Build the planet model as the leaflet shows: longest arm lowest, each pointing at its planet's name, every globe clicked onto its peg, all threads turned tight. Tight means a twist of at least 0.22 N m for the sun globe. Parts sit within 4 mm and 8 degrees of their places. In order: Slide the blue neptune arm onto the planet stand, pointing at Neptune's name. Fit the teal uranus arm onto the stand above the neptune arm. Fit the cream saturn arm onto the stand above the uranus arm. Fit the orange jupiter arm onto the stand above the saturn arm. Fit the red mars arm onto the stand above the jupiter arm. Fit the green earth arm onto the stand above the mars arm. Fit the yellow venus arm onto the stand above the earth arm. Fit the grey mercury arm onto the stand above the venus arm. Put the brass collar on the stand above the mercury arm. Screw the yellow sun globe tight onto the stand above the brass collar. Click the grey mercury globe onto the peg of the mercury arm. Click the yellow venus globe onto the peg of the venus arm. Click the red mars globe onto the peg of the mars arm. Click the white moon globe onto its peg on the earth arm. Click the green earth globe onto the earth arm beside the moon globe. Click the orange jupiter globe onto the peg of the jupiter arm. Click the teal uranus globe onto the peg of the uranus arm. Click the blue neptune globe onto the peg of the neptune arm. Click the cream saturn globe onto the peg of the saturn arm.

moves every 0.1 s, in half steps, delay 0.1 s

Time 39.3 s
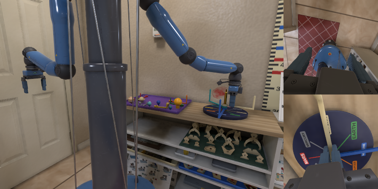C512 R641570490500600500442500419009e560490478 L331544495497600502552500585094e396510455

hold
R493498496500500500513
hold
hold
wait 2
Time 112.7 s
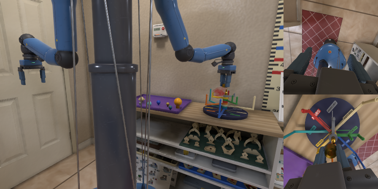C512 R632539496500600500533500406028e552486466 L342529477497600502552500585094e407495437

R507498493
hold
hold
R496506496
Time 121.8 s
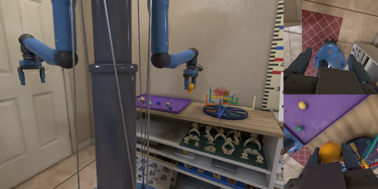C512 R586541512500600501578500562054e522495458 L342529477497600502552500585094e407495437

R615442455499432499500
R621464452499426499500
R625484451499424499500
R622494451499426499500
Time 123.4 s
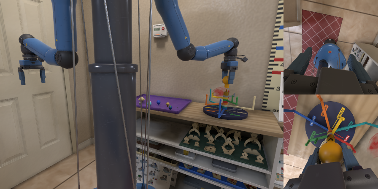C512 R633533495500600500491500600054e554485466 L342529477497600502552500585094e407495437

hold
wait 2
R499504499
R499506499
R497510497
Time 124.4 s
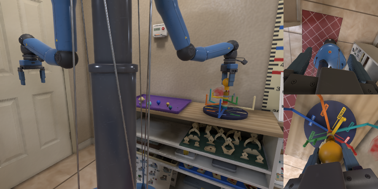C512 R633537496500600500490500599054e554485466 L342529477497600502552500585094e407495437

R499510496
hold
hold
hold
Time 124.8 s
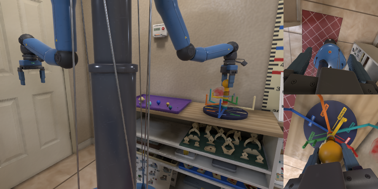C512 R633539495500600500490500599054e554485466 L342529477497600502552500585094e407495437

R499502496500548500500
R499502496500598500500
R499504496500616500500
R497504497500616500500
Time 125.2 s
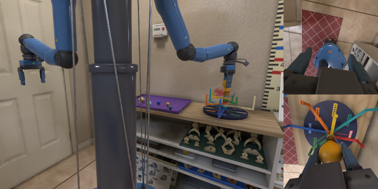C512 R633539495500600500547500588054e554485466 L342529477497600502552500585094e407495437

R499504499500616500500
R499504499500616500500
R500504497500616500500
R500504497500616500500
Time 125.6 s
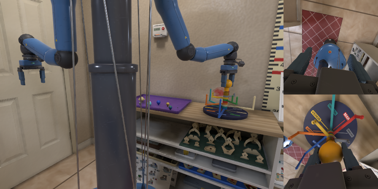C512 R633539495500600500598500520054e554485466 L342529477497600502552500585094e407495436

R500504497500618500500
R500504497500616500500
R500504497500616500500
R500504497500616500500
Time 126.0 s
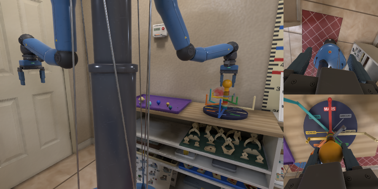C512 R633539495500600500577500436054e554485466 L342529477497600502552500585094e407495437

R500504497500616500500
R500504497500618500500
R500504497500618500500
R500504497500616500500
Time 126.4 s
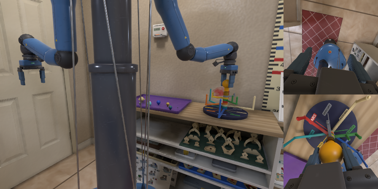C512 R633539495500600500509500400054e554485466 L342529477497600502552500585094e407495437

R500504497500616500500
R500504497500616500500
R500504497500616500500
R500504497500616500500
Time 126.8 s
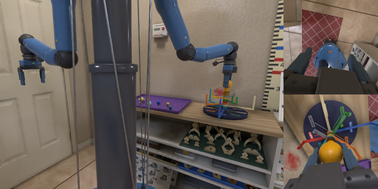C512 R633539496500600500429500430054e554485466 L342529477497600502552500585094e407495437

R501504496500616500500
R501504496500616500500
R500504497500618500500
R499504496500618500500
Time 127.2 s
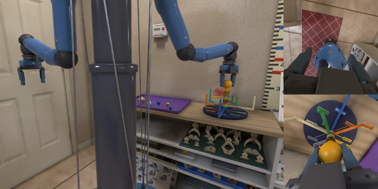C512 R633539496500600500403500522054e554485466 L342529477497600502552500585094e407495437

R499504496500616500500
R499504496500610500500
R499504496500574500500
R499504496500534500500
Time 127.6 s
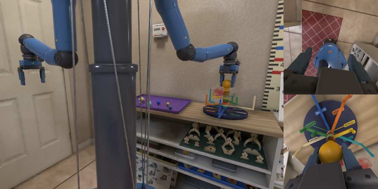C512 R633539496500600500441500581054e554485466 L342529477497600502552500585094e407495437

R499504496500512500500
R499504496500504500500
hold
hold
R499504496500500500510
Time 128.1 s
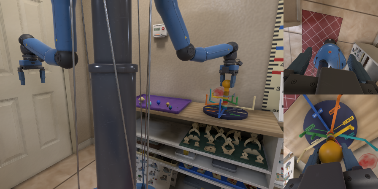C512 R633539496500600500449500586054e554485466 L342529477497600502552500585094e407495437

hold
hold
hold
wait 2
R497498497500472500500
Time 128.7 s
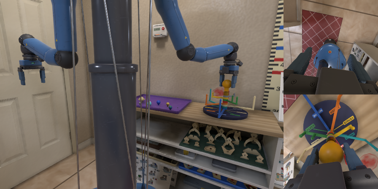C512 R633539495500600500449500586064e554485466 L342529477497600502552500585094e407496437

R497498497500426500500
R497498497500396500500
R497498497500386500500
R497498497500384500500
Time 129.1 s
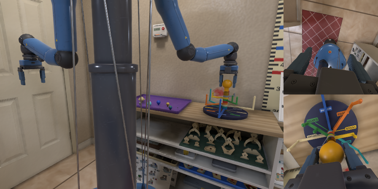C512 R633539495500600500415500552064e554485466 L342529477497600502552500585094e407495437

R497500497500384500500
R497500497500384500500
R497500497500384500500
R496500496500384500500
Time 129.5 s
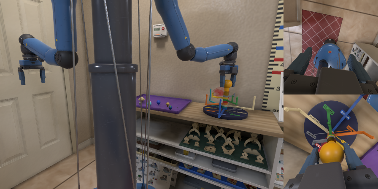C512 R633539496500600500406500467064e554485466 L342529477497600502552500585094e407495437

R496500496501384501500
R497498497501384501500
R499498496500384500500
R499500496500386500500
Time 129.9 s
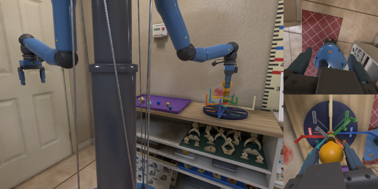C512 R633539496500600500467500406064e554485466 L342529477497600502552500585094e407495437

R497500497500386500500
R497500497500384500500
R497500497500384500500
R497500497500384500500
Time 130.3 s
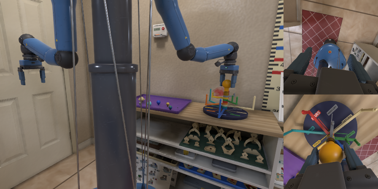C512 R633539495500600500561500421064e554485466 L342529477497600502552500585094e407495437

R497500497500384500500
R497500497500384500500
R497500497501384499500
R497500497501384499500
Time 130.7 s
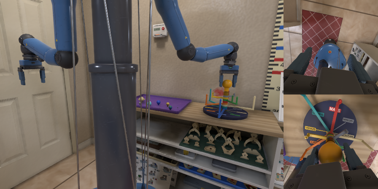C512 R633539496500600500600500498064e554485466 L342529477497600502552500585094e407495437

R496500496500384500500
R496498496500384500500
R499498496500386500500
R499500496500386500500
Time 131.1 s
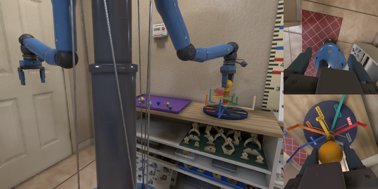C512 R633539496500600500564500577064e554485466 L342529477497600502552500585094e407495437

R497500497500384500500
R497500497500406500500
R497500497500448500500
R497500497501480499500
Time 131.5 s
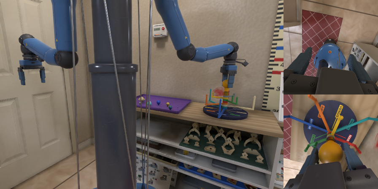C512 R633539495500600500494500600064e554485466 L342529477497600502552500585094e407495437

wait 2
R497500497500500500500
hold
R497498497500500500485
hold
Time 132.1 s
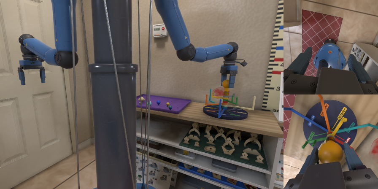C512 R633539496500600500489500599064e554485466 L342529477497600502552500585094e407495437

hold
hold
hold
R497500497
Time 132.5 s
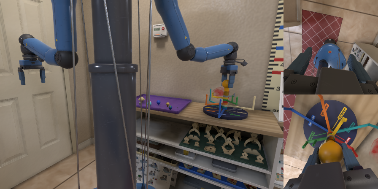C512 R633539495500600500489500599055e554485466 L342529477497600502552500585094e407495437

R497500497500526500500
R497500497500574500494
R497500497500606500500
R497500497500614500500
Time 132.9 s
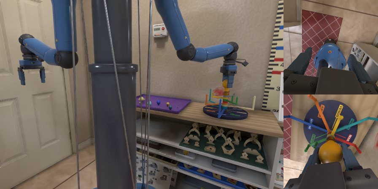C512 R633539495500600500527500596055e554485466 L342529477497600502552500585094e407495437

R497500497501616499500
R499500499501616499500
R499500499500616500500
R499500499501616499500
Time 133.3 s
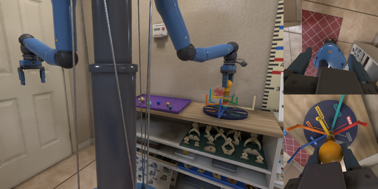C512 R633539495500600500587500550055e554485466 L342529477497600502552500585094e407495437

R500500500501616499500
R500500500500616500500
R500500500501616499500
R500500500501616499500
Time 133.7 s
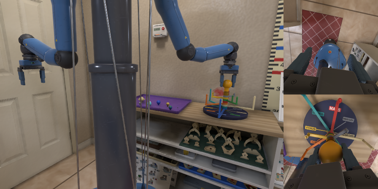C512 R633539495500600500593500464055e554485466 L342529477497600502552500585094e407495437

R501500499500616500500
R501500499499616499500
R501500499500616497500
R501500499500616497500
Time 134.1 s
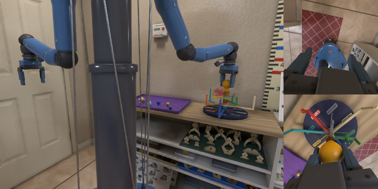C512 R632539495499600500520500402055e554486466 L342529477497600502552500585094e407495437

R503500497499616499500
R503500497500616500500
R503500497500616500500
R501500496499616499500
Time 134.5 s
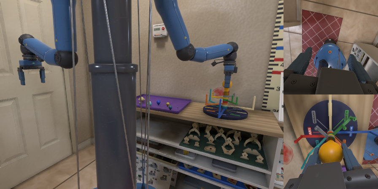C512 R633539496500600500437500422055e554485466 L342529477497600502552500585094e407495437

R501500496499616499500
R501500496500616500500
R501500496500616500500
R500500494500616500500
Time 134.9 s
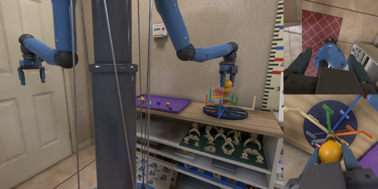C512 R633539496500600500400500500055e554485466 L342529477497600502552500585094e407495437

R500500494500616500500
R499500496500616500500
R499500496500594500500
R499500496500552500500
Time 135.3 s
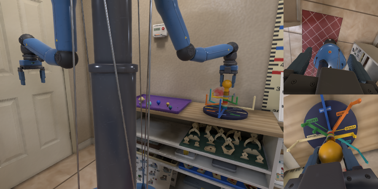C512 R633539496500600500435500576055e554485466 L342529477497600502552500585094e407495437

R499500496500522500500
hold
hold
R499500496500500500510
